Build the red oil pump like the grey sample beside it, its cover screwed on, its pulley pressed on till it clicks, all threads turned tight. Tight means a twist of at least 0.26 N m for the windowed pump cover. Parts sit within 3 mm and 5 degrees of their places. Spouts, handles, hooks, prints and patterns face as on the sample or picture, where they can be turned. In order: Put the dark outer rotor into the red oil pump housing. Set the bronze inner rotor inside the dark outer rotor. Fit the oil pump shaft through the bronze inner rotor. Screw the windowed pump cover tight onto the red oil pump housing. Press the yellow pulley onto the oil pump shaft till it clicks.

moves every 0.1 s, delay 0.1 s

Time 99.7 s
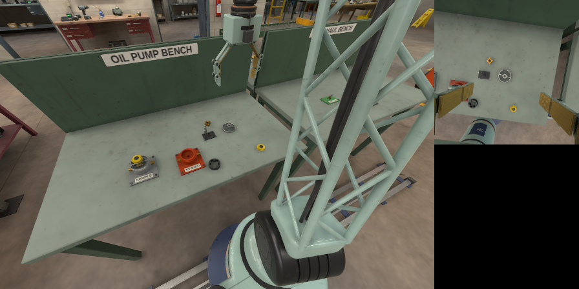C549 R522580422500600500591500540176e536445316

hold
B500504500
B500514500
B500528500
B500541500
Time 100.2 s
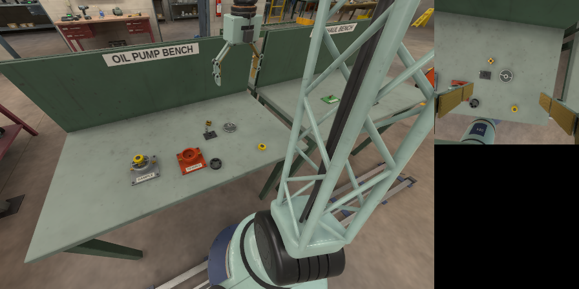C549 R522580422500600500591500540176e536445316

B500551500
B500558500
B500561500
B500560500
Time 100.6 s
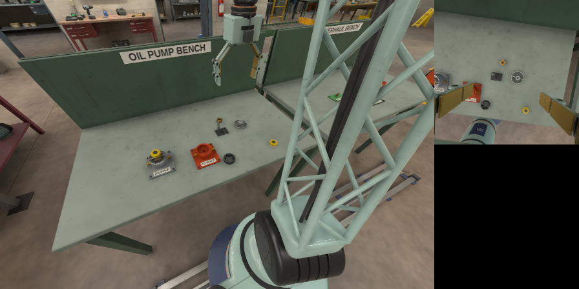C549 R522580422500600500591500540176e539445318

B500555500
B500547500
B500536500
B500523499
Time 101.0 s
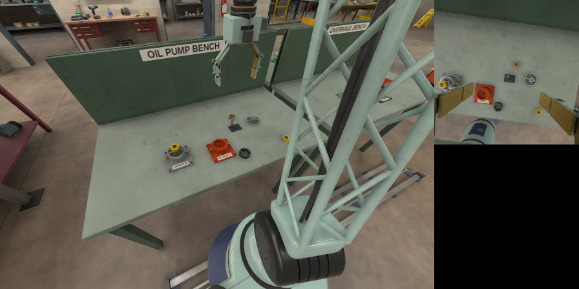C549 R522580422500600500592500540176e538445317

hold
hold
hold
hold
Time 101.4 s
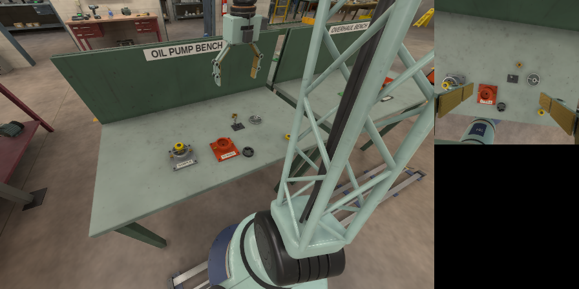C549 R522580422500600500591500540176e536445316

hold
R500501499500500500460
R502505495500498500460
R504510489500496500460
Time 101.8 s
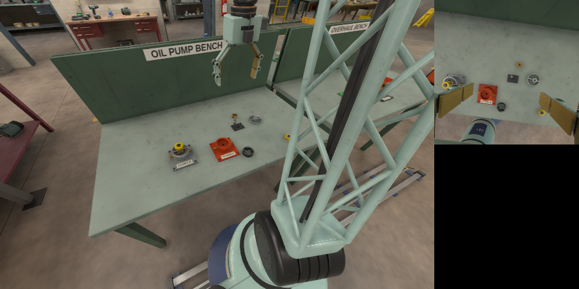C549 R522580422500600500591500541171e536445316

R509519479500493500460
R512526470500491500460
R514531463500488500460
R515533461500487500460
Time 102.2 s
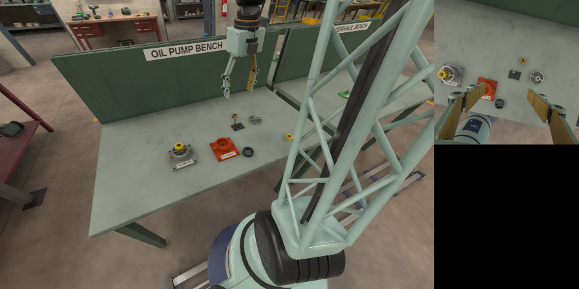C549 R525588414500600500587500549122e537444313

R516535460500487500471
R516535460500488500500
R515535460499488499500
R515536461499487499500
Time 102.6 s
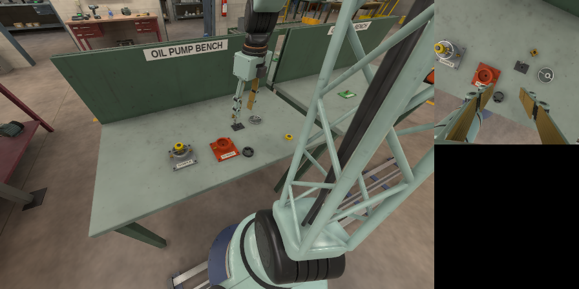C549 R532602398499600501577500564078e540442307

R514538463499488499500
R514539464499489499500
R512542468499490499500
R511543473499491500500
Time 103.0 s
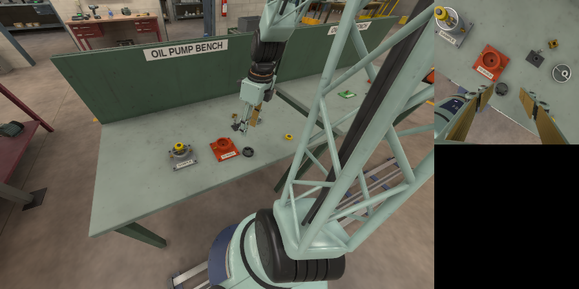C549 R539620381500600501563500578078e541442307

R508539480499493500500
R505534487499496499500
R502525493
R501516498
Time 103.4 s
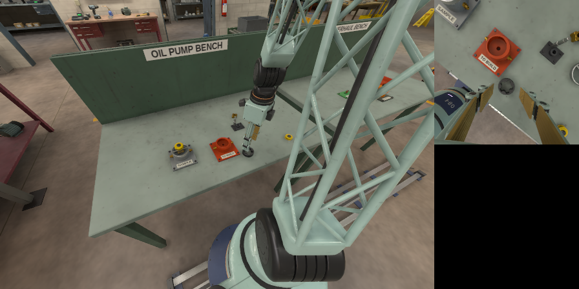C549 R541636373500600500556500583078e543445319

R501507499
R500502500500500500500
hold
hold
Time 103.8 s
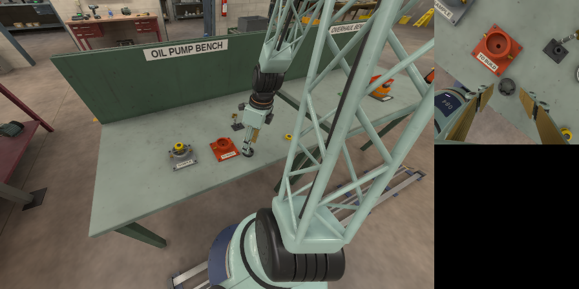C549 R542639373500600500556500583078e542447324

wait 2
R500506500
R500512500
R500519501
R500521500
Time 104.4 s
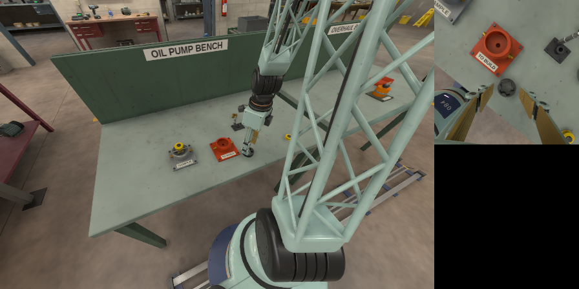C549 R542642373500600500556500583078e542448326

R500518500
R500512500
R500505500
hold
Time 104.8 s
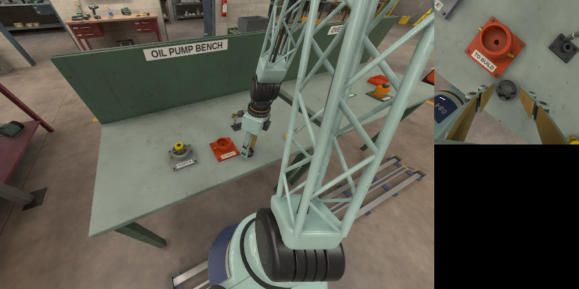C549 R542649373500600500556500583078e542452335

hold
hold
R500500500500500500475
hold
hold
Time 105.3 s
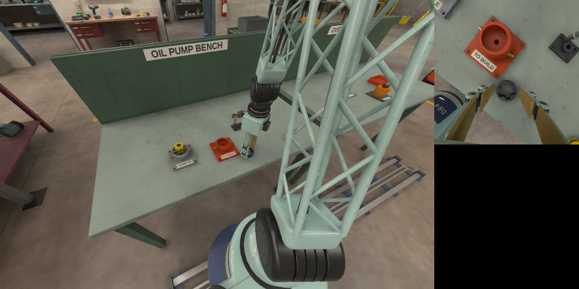C549 R542649373500600500556500583078e542452335

hold
hold
hold
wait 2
R500494500
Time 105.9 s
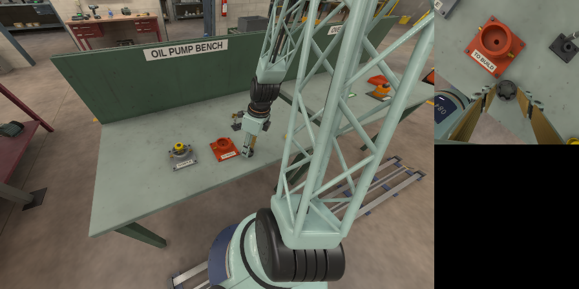C549 R542649373500600500556500583061e542452335

R500487500
R497475501
R491466503500499500500
R479463505
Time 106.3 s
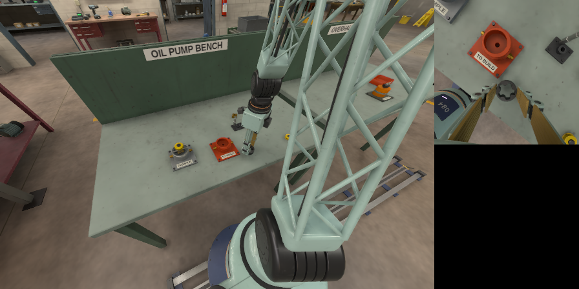C549 R541642373500600500556500583061e542450329

R468468509500498500500
R458479511500497500500
R453489512500497501500
R452499513500497502500
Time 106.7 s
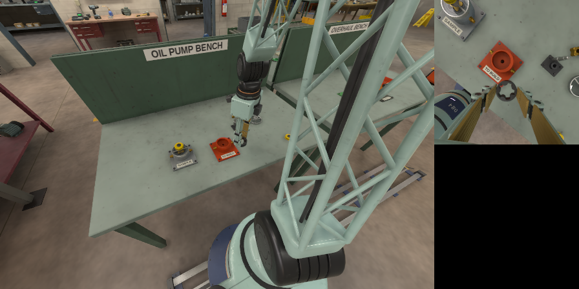C549 R530631376502600500554499584061e536445317

R455504511
R462507510500498503500
R470509507
R482510505
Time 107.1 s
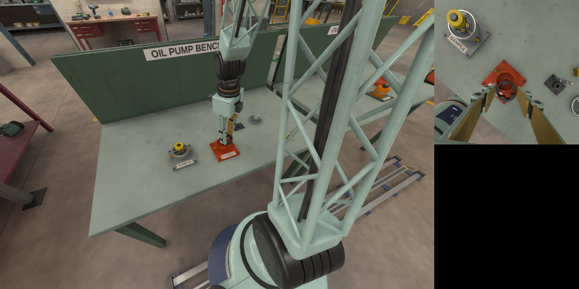C549 R511632381502600500551499586061e527447320

R491510502500499502500
hold
hold
R500499500
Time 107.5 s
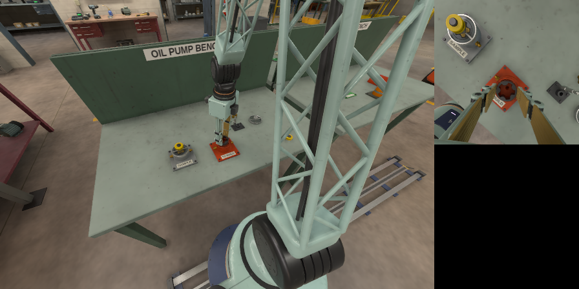C549 R507635382500600500550500586061e524449324

hold
hold
R500500500
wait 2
R501500500
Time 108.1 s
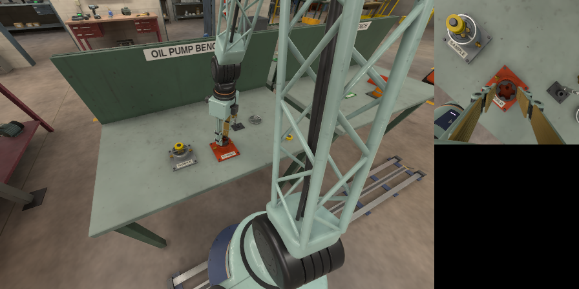C549 R507635382500600500550500586061e524449325

hold
hold
hold
R500501500
R500503500
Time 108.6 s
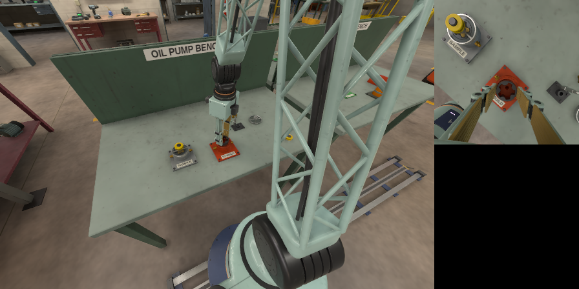C549 R507635382500600500550500586061e524449325

R500505500
R500505500
R500505500
R500505500
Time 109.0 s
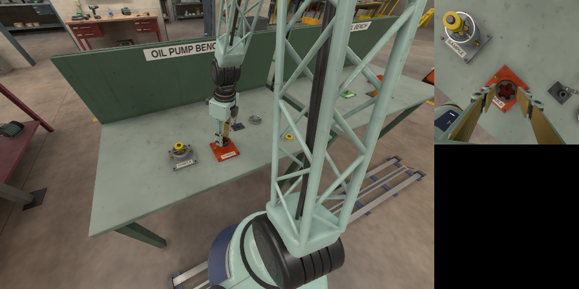C549 R507638382500600500550500586061e524450327

R500505500
R500504500
R500503500
hold
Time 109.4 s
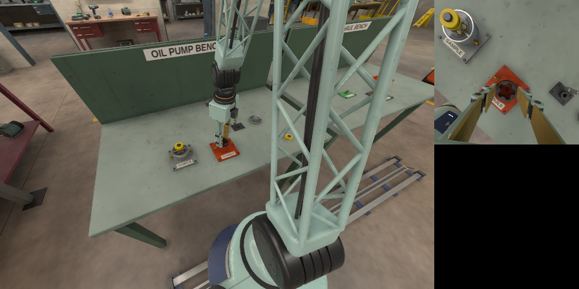C549 R507640382500600500550500586061e523451329

hold
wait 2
R500500500500501500510
R500500500500500500506
hold
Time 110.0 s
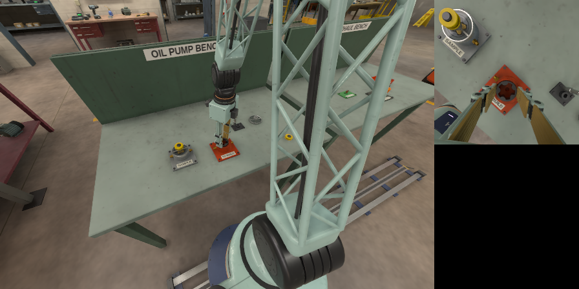C549 R507640382500600500551500586061e523451329

R500500500
hold
hold
hold
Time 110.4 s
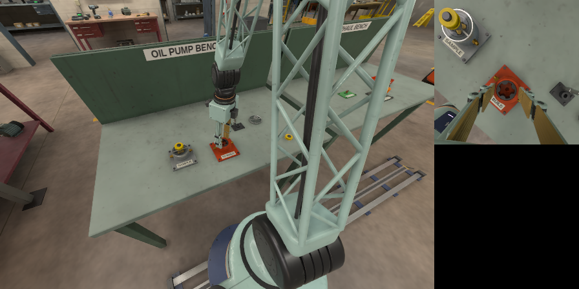C549 R507640382500600500550500586071e523451330

hold
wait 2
R500492501
R500483502500502500484
R503471509500505500500
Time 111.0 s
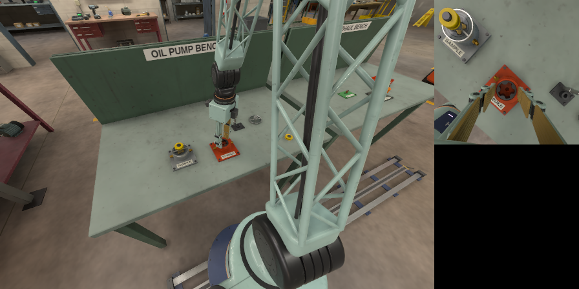C549 R507639382500600500550500586067e523451328

R506465519500510500500
R510469528500515500500
R511478535500518500500
R512490539500520500500
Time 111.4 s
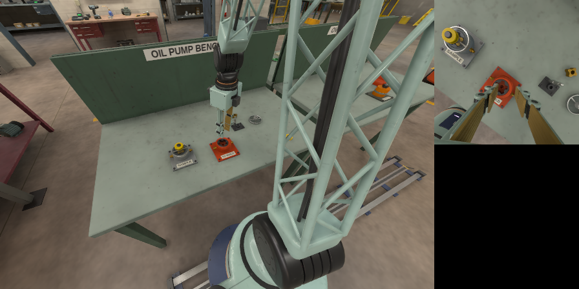C549 R509626389500600500561500579051e528447321

R513495539500521499500
R513499539500521499500
R513501540501520499500
R513501539502520499500
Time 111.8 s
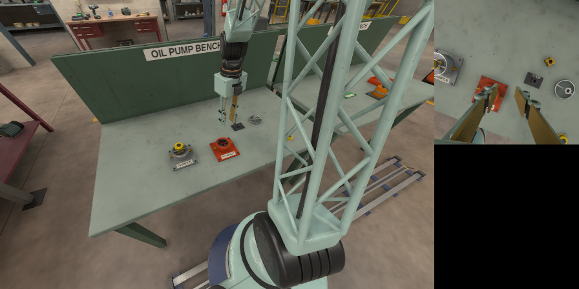C549 R514623405500600499581501558051e530450329

R513501538502520499500
R513500539501520499500
R512501539501520500500
R512501539501520500500
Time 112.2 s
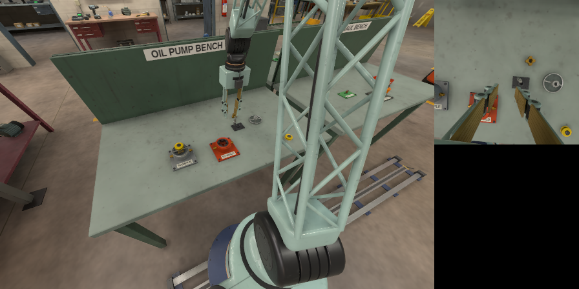C549 R519623421500600499594501533051e532455339

R513501538502520499500
R513504539502520499500
R512508538502520499500
R512518538502520499500
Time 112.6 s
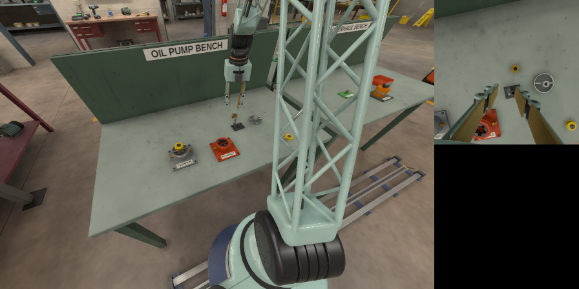C549 R524623435500600499600500508051e534461350

R511527535502518500500
R508534525502513500500
R505535514502507500500
R501528505502503499500
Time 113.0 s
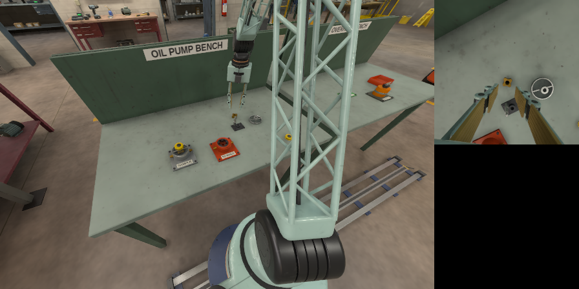C549 R529633450499600498598500479051e536470363

R500519501
R499508499
R500502499
hold
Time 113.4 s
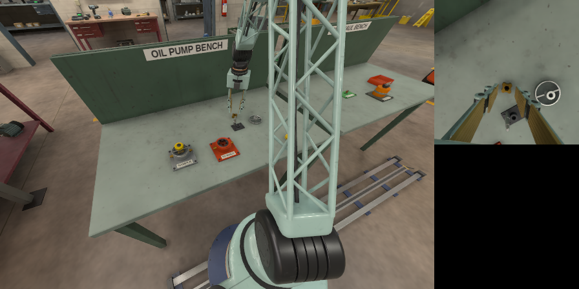C549 R529642452500600499597500476051e535474368

hold
R500504500
R500508500
R500512500500501500500
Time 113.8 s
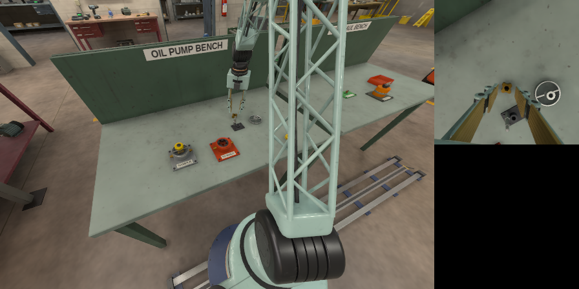C549 R529642452500600500597500477051e535474368

R500513500
R500512500
R500509500
hold
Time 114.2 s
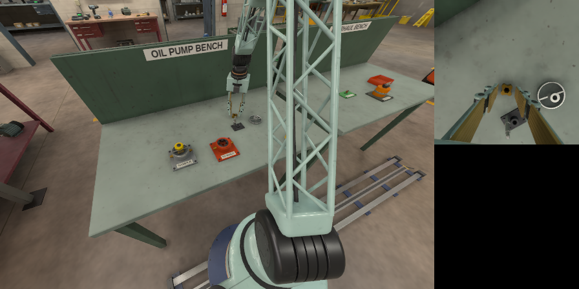C549 R529647452500600500597500476051e535477371

hold
R500500500
hold
R500500500500500500478
hold
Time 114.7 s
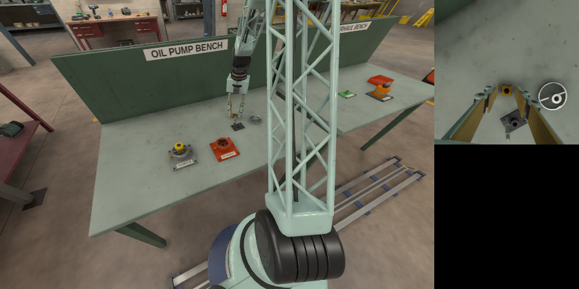C549 R529648452500600500597500476051e535477372

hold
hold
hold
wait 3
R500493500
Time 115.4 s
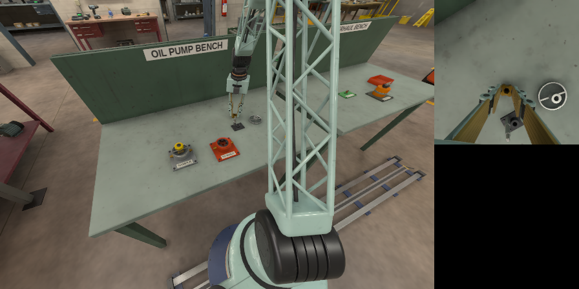C549 R529648452500600500597500476033e535477372

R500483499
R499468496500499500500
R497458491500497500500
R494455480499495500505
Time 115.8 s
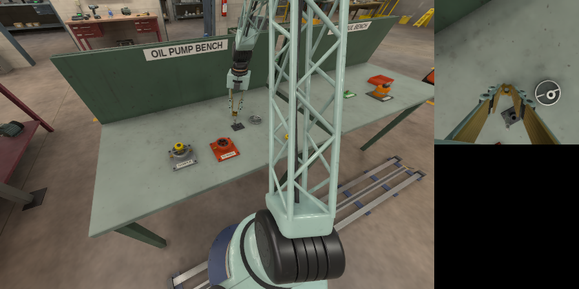C549 R529640451500600501597500477034e535474367

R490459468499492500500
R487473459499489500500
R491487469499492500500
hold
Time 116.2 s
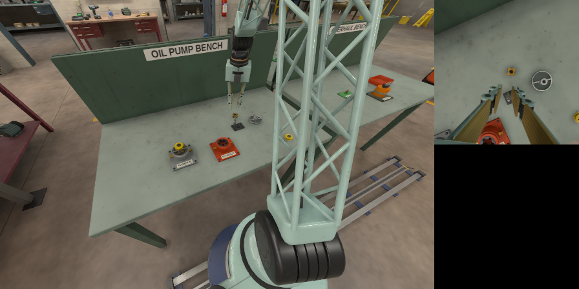C549 R525625438500600502599500489029e534462352

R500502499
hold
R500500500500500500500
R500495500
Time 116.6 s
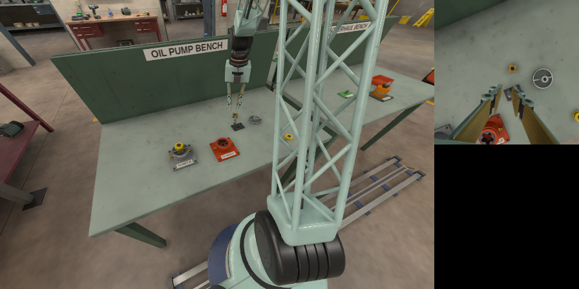C549 R525625436500600501599500490029e534460349

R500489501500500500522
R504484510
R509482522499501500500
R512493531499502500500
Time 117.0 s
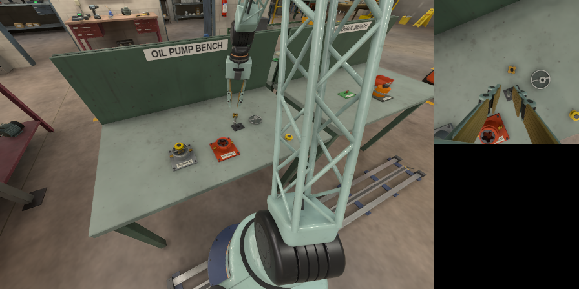C549 R526620439500600501599500490042e534459348

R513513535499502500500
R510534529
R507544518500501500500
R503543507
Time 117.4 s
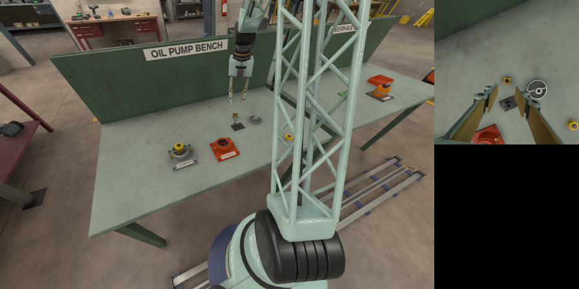C549 R530627451500600499599500487051e536466358

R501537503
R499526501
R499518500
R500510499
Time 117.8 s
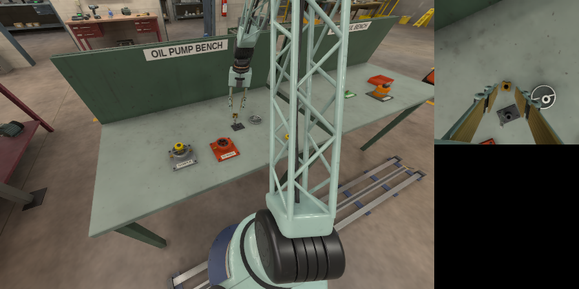C549 R531640452500600499599500487051e536474368

hold
hold
hold
hold
hold
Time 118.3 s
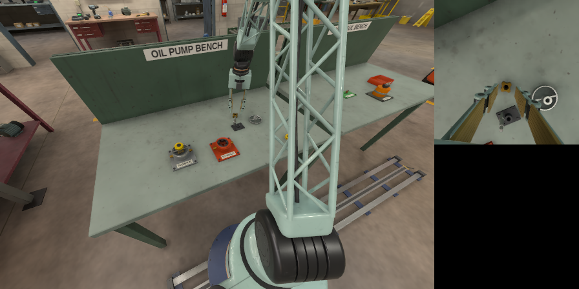C549 R531642452500600500599500487051e536474368

hold
R499499500
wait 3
R500504501
R499509502
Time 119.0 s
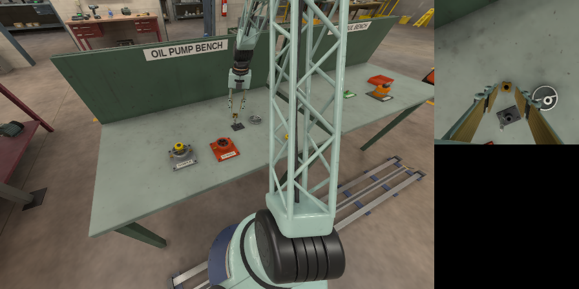C549 R530642452500600500599500487051e536474368

R499513503500501500500
R499514502
R500512500
R500509500
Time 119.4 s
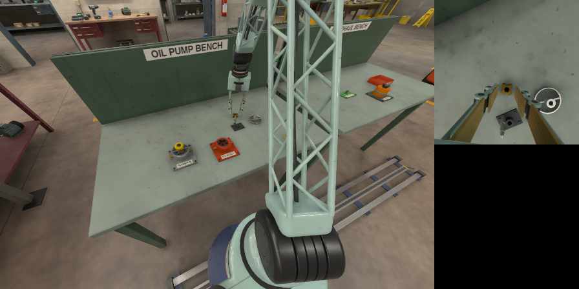C549 R530646453500600500599500486051e536477371

hold
hold
hold
R500500500500500500475
hold
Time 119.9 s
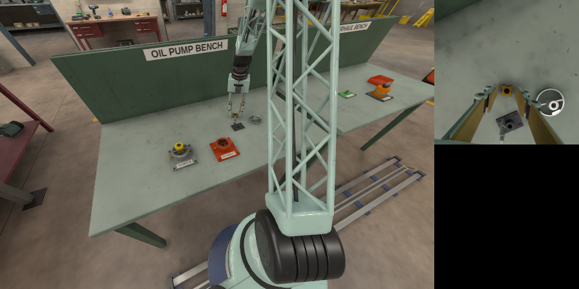C549 R530648453500600500599500486051e536478372

hold
hold
hold
hold
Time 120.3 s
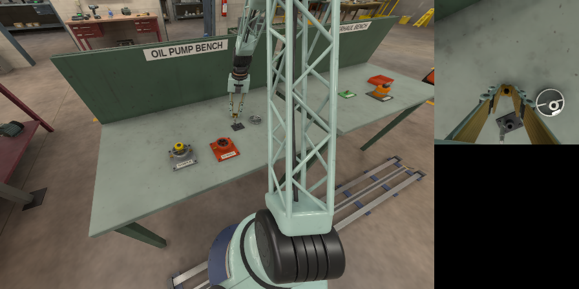C549 R530648453500600500599500486033e536478372

R500500500500500500492
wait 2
R500492500
R500483499
R499467495500499500500
R497457490500498500500
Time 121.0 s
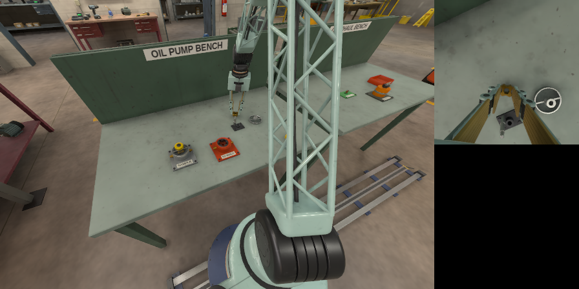C549 R530645453500600500599500486033e536476371

R493454479500495500500
R490460468499493500500
R487473456499490500500
R484484449498489500500
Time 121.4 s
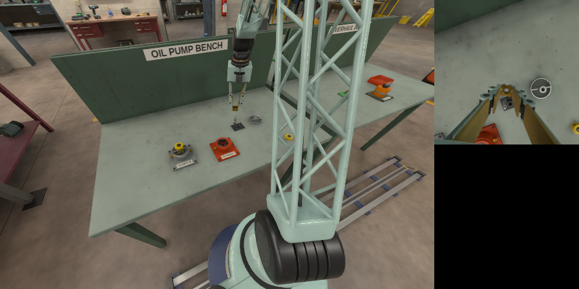C549 R528628445500600501600500492033e535465356

R482494445498488500500
R482499445498488500500
R483500444498487501500
R483500444497487501500
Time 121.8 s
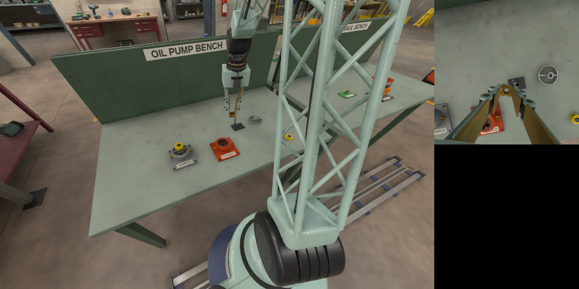C549 R520624421501600503599499511033e532455340

R483500445497487500500
R483502445497488500500
R483506446498488500500
R484511449498489501500
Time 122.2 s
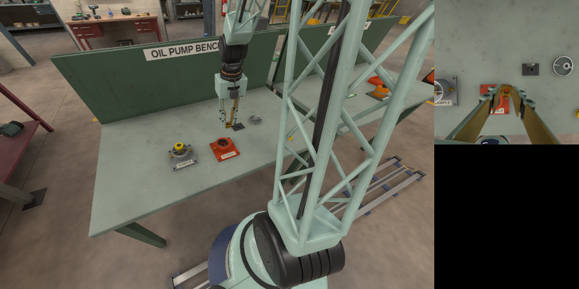C549 R513624398501600502596499529033e530449326

R487518459497491501500
R491523472497494501500
R495523485497497501500
R498517494
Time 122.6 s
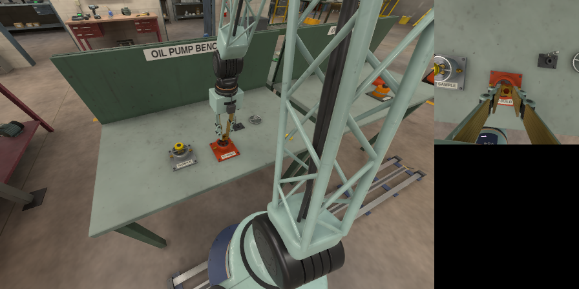C549 R508632383501600501592499539033e526447321

R500509499
hold
hold
hold
